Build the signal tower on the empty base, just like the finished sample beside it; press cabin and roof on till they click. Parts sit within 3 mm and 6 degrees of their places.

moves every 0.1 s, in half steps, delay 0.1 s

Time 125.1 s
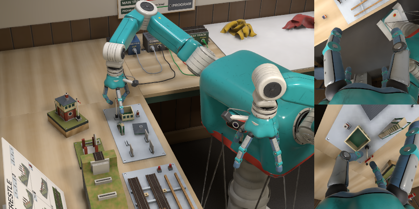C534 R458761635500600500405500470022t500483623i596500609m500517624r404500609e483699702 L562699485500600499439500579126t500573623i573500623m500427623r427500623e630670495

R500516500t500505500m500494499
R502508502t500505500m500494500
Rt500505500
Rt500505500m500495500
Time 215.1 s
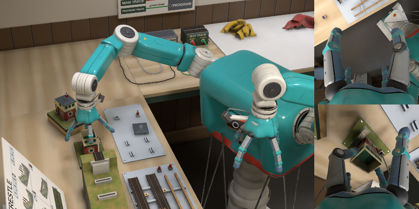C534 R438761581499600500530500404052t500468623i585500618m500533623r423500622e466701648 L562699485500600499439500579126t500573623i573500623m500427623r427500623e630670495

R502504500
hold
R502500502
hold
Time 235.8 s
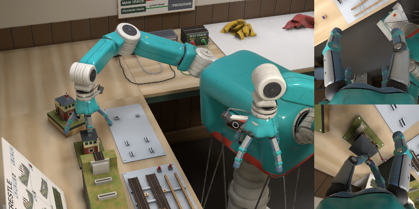C534 R438751578501600498531498405004t500495623i575500622m500512623r422500621e467699646 L562699485500600499439500579126t500573623i573500623m500427623r427500623e630670495

R502504502
R502506502
R502506502
hold
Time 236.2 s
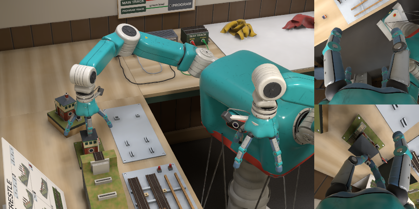C534 R439753578501600498531498405004t500495623i575500622m500512623r422500621e467699646 L562699485500600499439500579126t500573623i573500623m500427623r427500623e630670495

hold
hold
Rt500505497m500492496
R500498500t500501500m500499500
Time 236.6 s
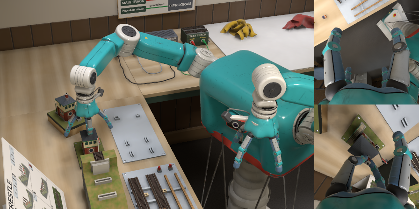C534 R439753578501600498531498405004t500495623i575500622m500512623r422500621e467699646 L562699485500600499439500579126t500573623i573500623m500427623r427500623e630670495

Rt500499500m500501500e502496496
R502496502t500497500m500503500
R502494502t500496499m500504499
Rt500488499i506500497m500508499r495500497
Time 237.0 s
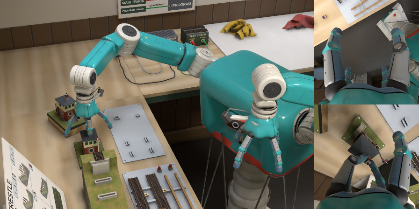C534 R439753578501600498531498405009t500492624i575500622m500514623r422500621e467699646 L562699485500600499439500579126t500573623i573500623m500427623r427500623e630670495

R500494500t500487500i512500494m500509500r489500494
R502490500t500490500i512500494m500505501r489500493
R502470500i511500493r489500493
R502446502i508500494r492500494
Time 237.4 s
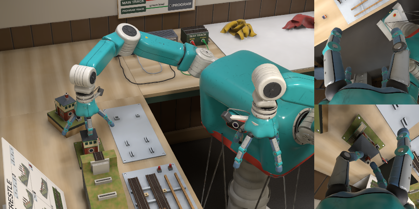C534 R439752578501600498531498405029t500479623i587500616m500522623r413500616e468698645 L562699485500600499439500579126t500573623i573500623m500427623r427500623e630670495

R507424510i507500494r493500494
R511414517i508500493e517464509
R516424529r498500498e515464523
R520446537i504500496r498500498
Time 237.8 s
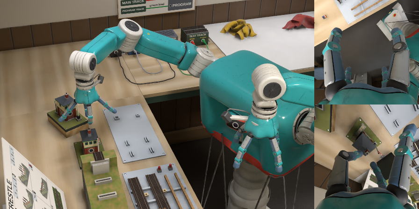C534 R440736581501600498531498405029t500479623i593500612m500521623r407500611e470691648 L562699485500600499439500579126t500573623i573500623m500427623r427500623e630670495

R518466535i503500497r498500498
R513480525i503500497
R509490514r498500498
Rr496500496
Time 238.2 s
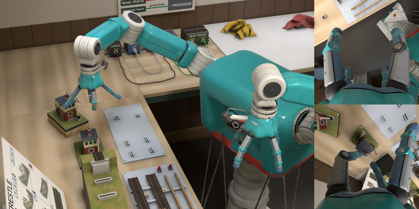C534 R443730587501600498531498405029t500479623i593500611m500521623r408500612e471689654 L562699485500600499439500579126t500573623i573500623m500427623r427500623e630670495

hold
hold
hold
hold
